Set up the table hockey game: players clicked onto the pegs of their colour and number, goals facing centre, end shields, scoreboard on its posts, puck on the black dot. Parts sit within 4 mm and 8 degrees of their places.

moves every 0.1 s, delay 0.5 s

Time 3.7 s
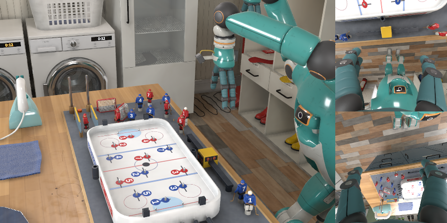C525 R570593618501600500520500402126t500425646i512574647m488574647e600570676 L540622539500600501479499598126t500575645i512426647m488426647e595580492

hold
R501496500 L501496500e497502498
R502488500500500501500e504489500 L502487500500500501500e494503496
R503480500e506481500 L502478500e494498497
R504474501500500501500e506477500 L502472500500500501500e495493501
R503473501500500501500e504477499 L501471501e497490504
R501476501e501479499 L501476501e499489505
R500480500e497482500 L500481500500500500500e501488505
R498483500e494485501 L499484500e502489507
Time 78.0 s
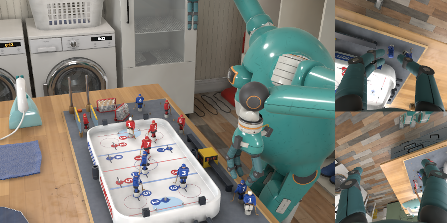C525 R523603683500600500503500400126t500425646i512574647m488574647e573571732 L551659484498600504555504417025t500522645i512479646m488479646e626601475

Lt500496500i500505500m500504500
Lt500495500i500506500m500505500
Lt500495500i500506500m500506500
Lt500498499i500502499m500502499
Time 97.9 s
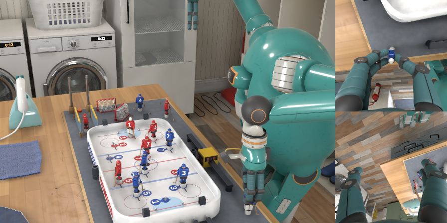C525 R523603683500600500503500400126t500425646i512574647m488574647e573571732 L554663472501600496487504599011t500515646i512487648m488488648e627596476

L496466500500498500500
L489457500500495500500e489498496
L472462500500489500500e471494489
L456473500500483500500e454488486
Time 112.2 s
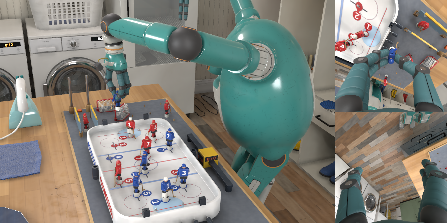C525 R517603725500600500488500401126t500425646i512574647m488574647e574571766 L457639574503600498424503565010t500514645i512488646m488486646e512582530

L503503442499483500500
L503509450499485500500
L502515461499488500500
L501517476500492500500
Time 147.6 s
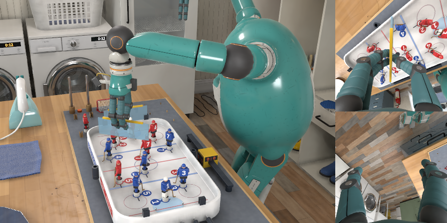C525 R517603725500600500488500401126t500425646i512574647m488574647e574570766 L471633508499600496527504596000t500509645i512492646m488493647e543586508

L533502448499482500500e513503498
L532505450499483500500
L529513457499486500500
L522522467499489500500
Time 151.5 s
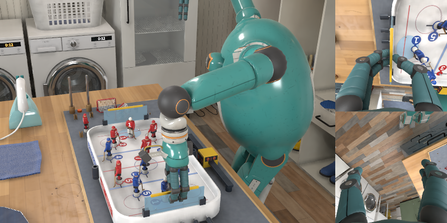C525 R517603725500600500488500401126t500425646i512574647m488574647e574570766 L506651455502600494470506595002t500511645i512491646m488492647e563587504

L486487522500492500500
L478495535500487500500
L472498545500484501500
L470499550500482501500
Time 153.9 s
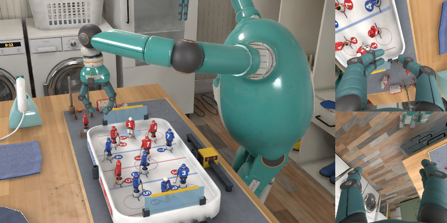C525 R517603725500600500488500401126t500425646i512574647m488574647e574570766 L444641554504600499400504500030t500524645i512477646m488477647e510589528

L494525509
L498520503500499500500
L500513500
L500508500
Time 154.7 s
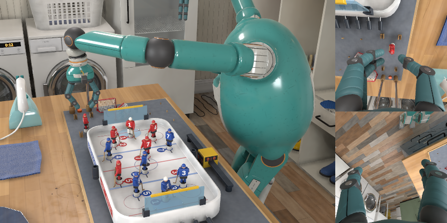C525 R517603724500600500488500401126t500425646i512574647m488574647e574570766 L427651581504600501406504466030t500524645i512477646m488477647e494595552

hold
L499508500t500499500i500501500m500501500
L499517500500499500500t500497500i500502500m500502500
L499520500t500497499m500503499
L500517500t500497500i500502500m500504500
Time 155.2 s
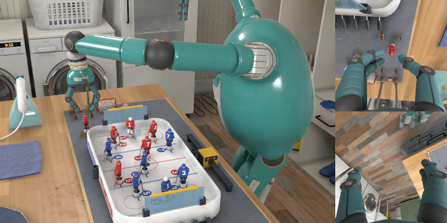C525 R517603725500600500488500401126t500425646i512574647m488574647e574570766 L427654581504600501406504466030t500524645i512477646m488477647e494596552

L500512500t500495500i500504500m500505500
L500507500i500504500
L500503500t500496500i500504500m500505500
Lt500495500i500504500m500505500
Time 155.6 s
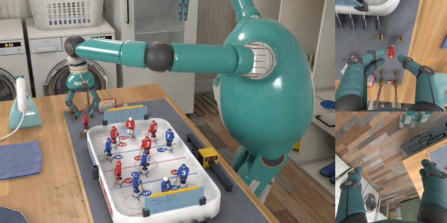C525 R517603725500600500488500401126t500425646i512574647m488574647e574570766 L427658581504600501406504465027t500523645i512478646m488478647e493598552

Li500504500m500505500
L500500500t500496500i500504500m500505500
Lt500501500i500504500m500503500
Lt500498499i500501500m500502499
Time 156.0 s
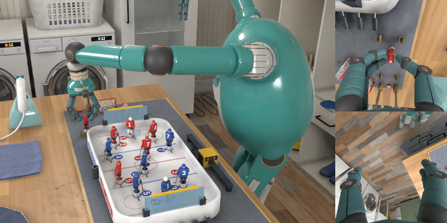C525 R517603725500600500488500401126t500425646i512574647m488574647e574570766 L427663581504600501406504465018t500518645i512482646m488483647e493601551

Lt500494498i500503499m500504498
Lt500489496i500505498m500506497
L500499500m500507497
L500490500t500490496i500507497m500508497
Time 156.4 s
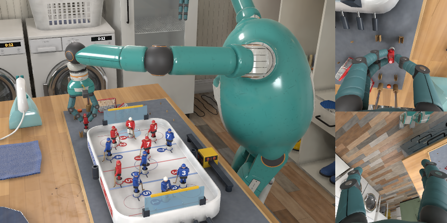C525 R517603725500600500488500401126t500425646i512574647m488574647e574570766 L427663581504600501406504465012t500515646i512485647m488487647e493601551

L500478500
L500463500
L500451499
L504447494
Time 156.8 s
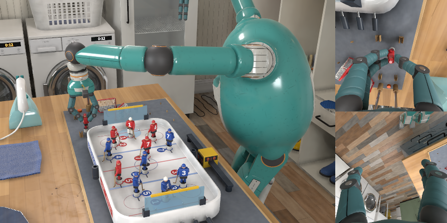C525 R517603725500600500488500401126t500425646i512574647m488574647e574570766 L427663581504600501406504465010t500514645i512486647m488488647e493601551

L510451487499501500500
L518464476499503500500
L523478468500504500500
L522491470500504499500
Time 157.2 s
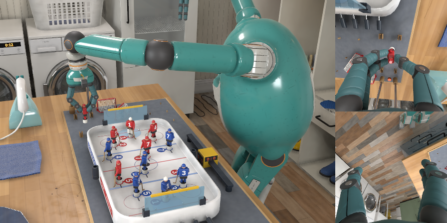C525 R517603725500600500488500401126t500425646i512574647m488574647e574570766 L427651581504600502406504465010t500514645i512486646m488488647e494597552

L519496475500504499500
L521500474500504499500e521495473
L525500469500504500500
L532499461500505500500
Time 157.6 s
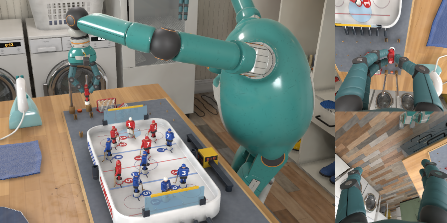C525 R517603725500600500488500401126t500425646i512574647m488574647e574570766 L433632574504600501405504468010t500514645i512486646m488488647e498587548

L539499455501506500500
L543500454501506500500
L543500456500506499500
L545500457499506499500
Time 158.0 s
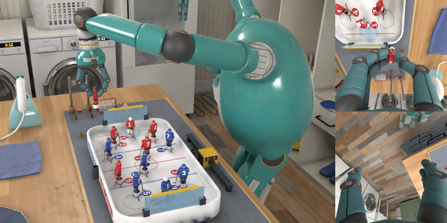C525 R517603725500600500488500401126t500425646i512574647m488574647e574570766 L443631561504600500404504474010t500514645i512486646m488488647e506585535

L547500459500506499500
L549499462500506499500
L550499463500506500500
L552500465500507500500
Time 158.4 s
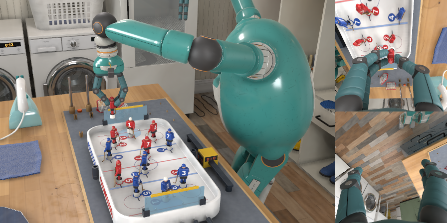C525 R517603724500600500488500401126t500425646i512574647m488574647e574570766 L460631542503600501402503482010t500514645i512486646m488488647e524585518

L552501468500507499500e555505493
L552506469500506499500e554508496
L549514471500505499500e552509500
L536524478500504499500
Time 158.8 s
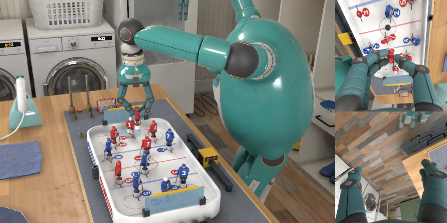C525 R517603725500600500488500401126t500425646i512574647m488574647e574570766 L481631525504600500400504492010t500514645i512486646m488488647e546585507

L523534486500503499500
L511530493
L503522498
L501514500
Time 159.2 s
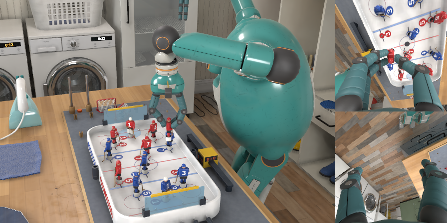C525 R517603725500600500488500401126t500425646i512574647m488574647e574570766 L504633511503600500400503501010t500514645i512486646m488488647e572587504

L500508500
L500504500
hold
hold
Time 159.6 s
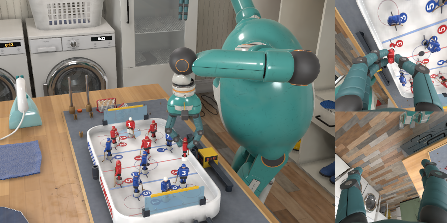C525 R517603725500600500488500401126t500425646i512574647m488574647e574570766 L513646506504600500400504505010t500514645i512486646m488488647e585589505

hold
hold
L499501500
L499503500
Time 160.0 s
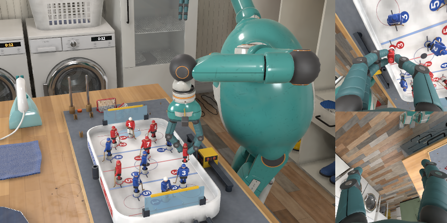C525 R517603725500600500488500401126t500425646i512574647m488574647e574570766 L513649506504600500400504505010t500514645i512486646m488488647e585589505

L499505501
L500505501
L500506500e500504499
L500506500
L500505500
L500505500
L500506500
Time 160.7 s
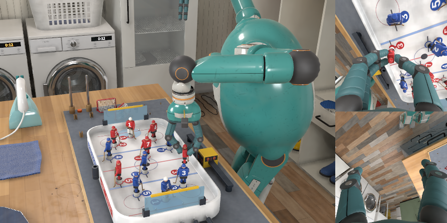C525 R517603725500600500488500401126t500425646i512574647m488574647e574570766 L513650506504600500400504505010t500514645i512486646m488488647e584589505

L500506500
L500506500
L500508500
L500510500
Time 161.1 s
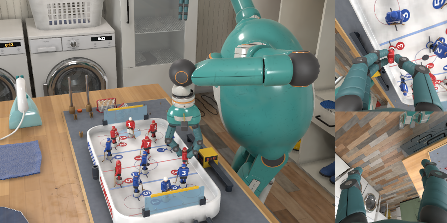C525 R517603725500600500488500401126t500425646i512574647m488574647e574570766 L513653506504600500400504505010t500514645i512486646m488488647e584590505

L500500500
hold
hold
hold
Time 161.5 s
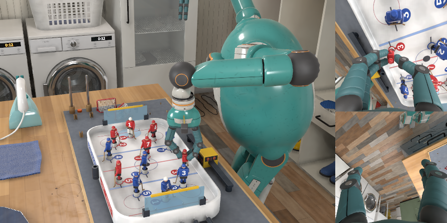C525 R517603725500600500488500401126t500425646i512574647m488574647e574570766 L513654506504600500400504505009t500513645i512486646m488488646e584589505

L500500500
hold
L500499500
L500498500
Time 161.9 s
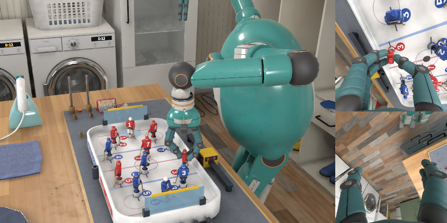C525 R517603724500600500488500401126t500425646i512574647m488574647e574570766 L513654506505600500400505505009t500513645i512486646m488487647e584589505

L500497500
hold
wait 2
Lt500494498i500504499m500505498
L500499500t500499500i500501500m500501500
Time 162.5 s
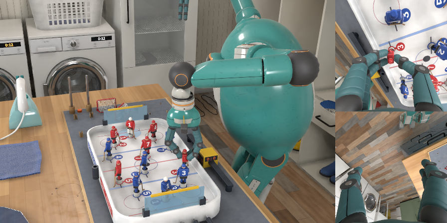C525 R517603724500600500488500401126t500425646i512574647m488574647e574570766 L513654506504600500400504505010t500513645i512486646m488487647e584589505

Lt500501500i500499500m500499500
L500498500t500503500i500497500m500497500
L500490500t500504499i500496499m500496499
L500481501t500499500i500501500m500501500
L498472504500499500500t500506500i500494500m500492500
L494468510500496500500t500514500i500485500m500485500
L486474525500491500500t500523500i500477500m500477499e483499497
L478483540499485500500t500527500i500472500m500473499e472499496
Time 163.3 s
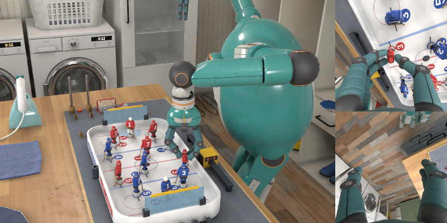C525 R517603725500600500488500401126t500425646i512574647m488574647e574570766 L513653506504600500400504505014t500516645i512484646m488485647e584589505

L472492549499482501500t500527500i500474500m500473500
L471498553500481501500i500483500m500481500
L470500555500480501500
L470500555500479501500
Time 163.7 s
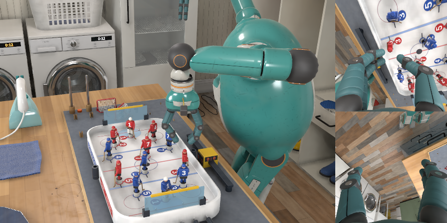C525 R517603725500600500488500401126t500425646i512574647m488574647e574570766 L511641509504600500400504500032t500524645i512475646m488476647e583588505

L470500554500479501500
L470500554500480501500
L470500554500480501500e446496519
L470500554500479501500
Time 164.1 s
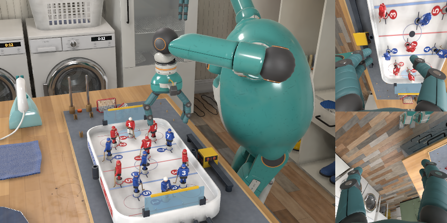C525 R517603725500600500488500401126t500425646i512574647m488574647e574571766 L499638531503600500404503474088t500553646i512448647m488448647e568587504

L470500554500479501500
L471500554500480501500
L471500553500480501500
L471500553500480501500
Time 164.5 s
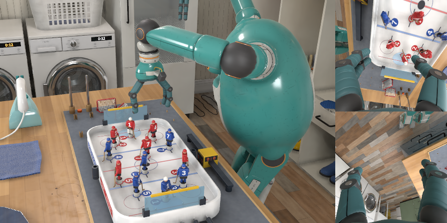C525 R517603725500600500488500401126t500425646i512574647m488574647e574571766 L485637555502600499416502446092t500555646i512447647m488446647e545585508

L471501554500480501500e462495544
L471503554500480502500e465497547
L473511549500481502500e470503544
L477523543501484501500e475509539
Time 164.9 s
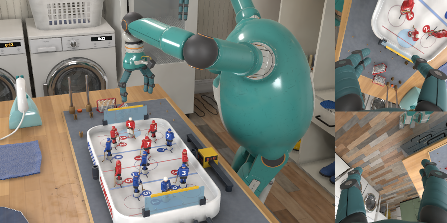C525 R517603725500600500488500401126t500425646i512574647m488574647e574570766 L472637578502600499436501423092t500555646i512447647m488446647e522584520

L484532529501489501500
L492538515500494501500
L497533505
L499522501
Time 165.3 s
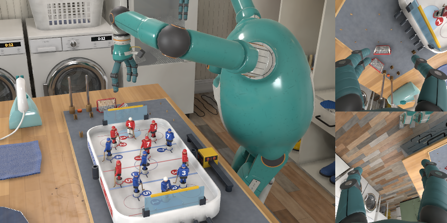C525 R517603725500600500488500401126t500425646i512574647m488574647e574570766 L459638602501600499462500407092t500555646i512447647m488446647e504583539

L500513499501500500500
L501508499
L501504499
hold
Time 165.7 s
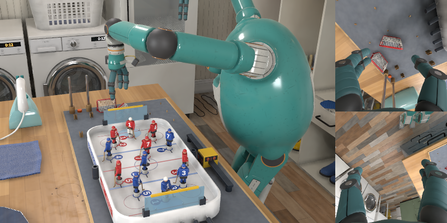C525 R517603725500600500488500401126t500425646i512574647m488574647e574570766 L453652613500600499476499403092t500555646i512447647m488446647e495588552

hold
hold
hold
L499509500500499500500t500499500m500501500
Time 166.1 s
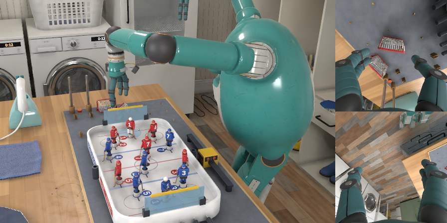C525 R517603725500600500488500401126t500425646i512574647m488574647e574570766 L453658612500600500476500403092t500555646i512447647m488446647e495591552

L498518499t500497500i500502500m500503500
L498522499500499500500t500494500
L499519500t500498500i500503500
L500514500t500498500m500502500
L501508500t500501500m500501500
L501504500t500499500i500502500m500503500
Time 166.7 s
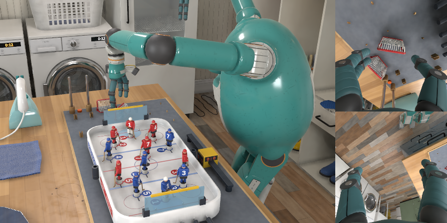C525 R517603725500600500488500401126t500425646i512574647m488574647e574570766 L453661612500600500477500403091t500555645i512447647m488446647e494592552

Lt500502500i500501500m500501500
Lt500501500
Lt500497500i500504500m500504500
Lt500495500i500505500m500505500
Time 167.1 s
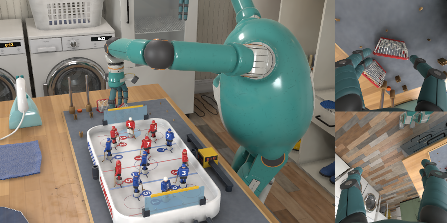C525 R517603725500600500488500401126t500425646i512574647m488574647e574570766 L452668612500600500478500403085t500551646i512449647m488449647e494596552

Li500505500
Lt500496500i500505500m500505500
Li500505500m500505500
hold
Lt500501500i500501500m500501500
Lt500497500i500503500m500502500
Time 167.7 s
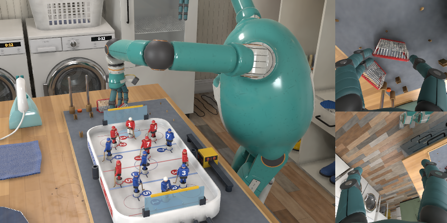C525 R517603725500600500488500401126t500425646i512574647m488574647e574570766 L452668612500600500478500403080t500550646i512453647m488453647e494597552

Lt500496500m500502500
Lt500493500i500505500m500504500
Li500506500m500504500
Li500507500m500504500
Li500508500
L500498500t500494500
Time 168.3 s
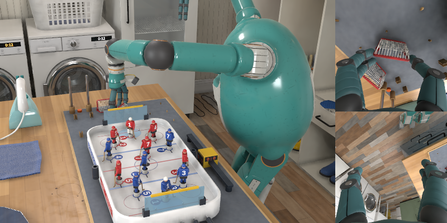C525 R517603725500600500488500401126t500425646i512574647m488574647e574570766 L452668612500600500478500403072t500547646i512456647m488459647e494597552

L500490500m500502500
L500478500
L500463500
L499450499
L501445495500501500500
L504447488499502500500
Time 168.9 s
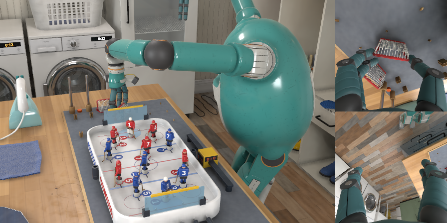C525 R517603725500600500488500401126t500425646i512574647m488574647e574570766 L452668612500600500478500403068t500545646i512456647m488464647e494596552

L509458472499504500500
L514472457500507500500
L518487446500510499500e529494457
L519496441500510499500e534497455
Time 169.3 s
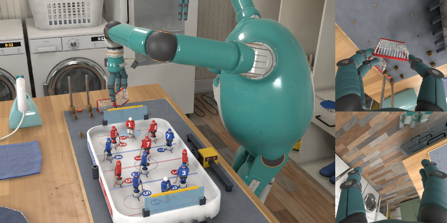C525 R517603725500600500488500401126t500425646i512574647m488574647e574570766 L452650612500600500478500403067t500545646i512456647m488465647e495590551

L519500440500510500500
L520500439500511500500
L520499440500511499500
L520500440499510499500
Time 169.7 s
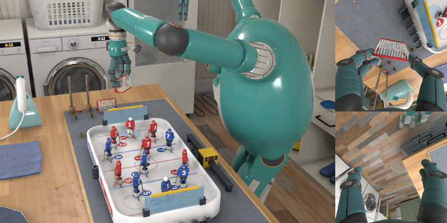C525 R517603725500600500488500401126t500425646i512574647m488574647e574570766 L457634598499600500469500405067t500545646i512456647m488465647e502582542

L520500439499510500500
L520500439500511500500
L520500440500511499500
L519500440499510499500
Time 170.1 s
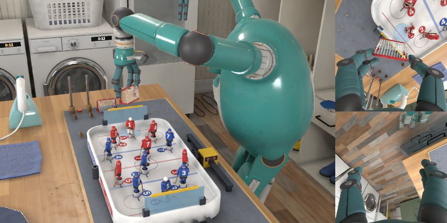C525 R517603725500600500488500401126t500425646i512574647m488574647e574570766 L466633571499600500454500411067t500545646i512456647m488465647e519582523

L519500440499510500500
L519500440500511500500
L519500441500511500500
L520500440499510500500
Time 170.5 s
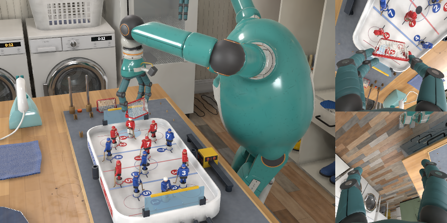C525 R517603725500600500488500401126t500425646i512574647m488574647e574570766 L475633545500600501441500419067t500545646i512456647m488465647e538585510

L520500440499510500500e522504497
L520500440500511499500e516504498
L519500440500511500500e512502499
L520502441499511500500e507501499
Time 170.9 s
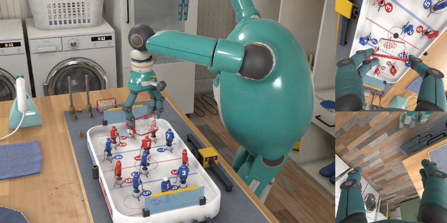C525 R517603725500600500488500401126t500425646i512574647m488574647e574570766 L484633518500600501429500430067t500545646i512456647m488465647e555585505

L518510444499510500500e503502499
L516519450499509500500e499502499
L512531464499507500500
L507539480
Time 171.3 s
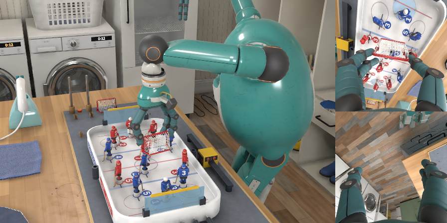C525 R517603725500600500488500401126t500425646i512574647m488574647e574571766 L493633492500600501419501441067t500545646i512456647m488465647e565587504

L502533492499502500500
L500524498
L500514501
L500509501
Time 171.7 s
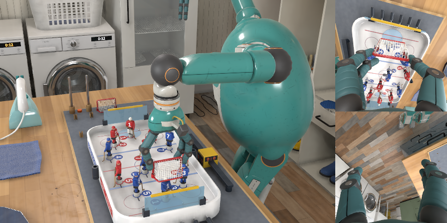C525 R517603725500600500488500401126t500425646i512574647m488574647e575570766 L501640469500600501412500453067t500545646i512456647m488465647e566587504

hold
hold
hold
L500500500
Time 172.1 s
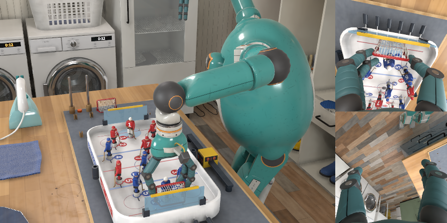C525 R517603725500600500488500401126t500425646i512574647m488574647e574570766 L502653465500600500410500456067t500545646i512456647m488465647e566588504

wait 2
L500501500500499500500
L499503500500498500500
L499505500
L499506499500499500500
L500506499500499500500
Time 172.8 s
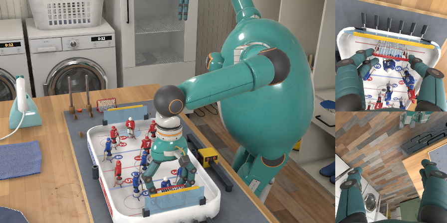C525 R517603725500600500488500401126t500425646i512574647m488574647e574570766 L502654465500600500410500456067t500545646i512456647m488465647e566588504

L500506500
L500506500
L500505500
L500504500
